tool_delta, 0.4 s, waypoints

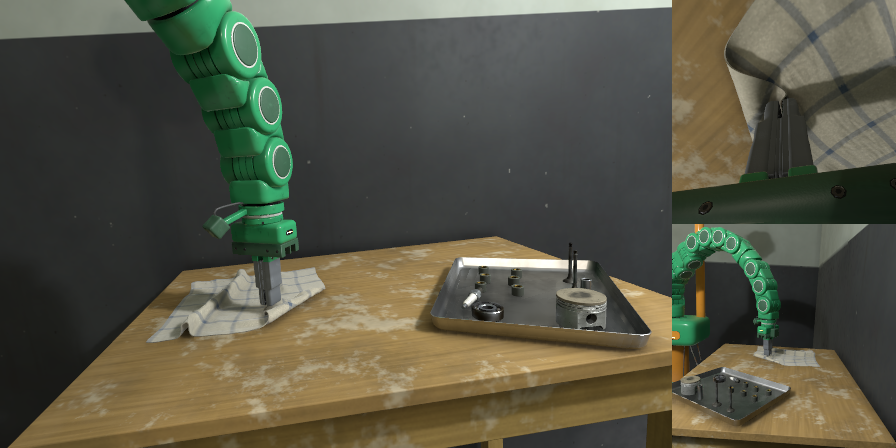R -125 209 600, -2 100 2, -90 -3 44, 2. Camera 985, -1 16 99, 100 8 0

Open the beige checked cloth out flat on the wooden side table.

R494426477479498509501
